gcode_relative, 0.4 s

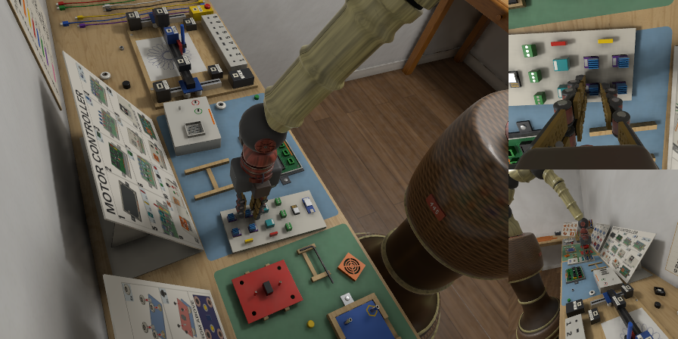R 621 -113 42, 0 1 -100, 100 4 0, 20. Base. Camera 788 252 755, -24 -54 -81, -96 28 10

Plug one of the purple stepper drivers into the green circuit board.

G91 G1 X-0.7 Y0.1 Z-1.8 A0.0 B0.0 C0.0 S7.1
